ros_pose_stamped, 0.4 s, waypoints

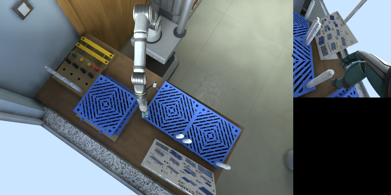R 548 273 230, 9 7 -99, 78 61 11, 44, tips 13 11 104, 18 67 105, 3 68 105. Base. Camera 675 377 1264, -18 -13 -98, -55 83 -1
pose: {position: {x: 0.5483, y: 0.2731, z: 0.2299}, orientation: {x: 0.436, y: 0.898, z: 0.050, w: 0.024}}
gripper: {position: 0.0441}
thumb: {thumb_x: 0.0126, thumb_y: 0.0109, thumb_z: 0.1043}
index: {index_x: 0.0182, index_y: 0.0674, index_z: 0.1053}
middle: {middle_x: 0.0034, middle_y: 0.0679, middle_z: 0.1054}
base: {forward: 0.0000, left: 0.0000, turn_left: 0.000}

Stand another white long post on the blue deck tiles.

pose: {position: {x: 0.5829, y: 0.1250, z: 0.2404}, orientation: {x: 0.579, y: 0.814, z: 0.035, w: 0.016}}
gripper: {position: 0.0446}
thumb: {thumb_x: 0.0127, thumb_y: 0.0102, thumb_z: 0.1043}
middle: {middle_x: 0.0030, middle_y: 0.0680, middle_z: 0.1053}
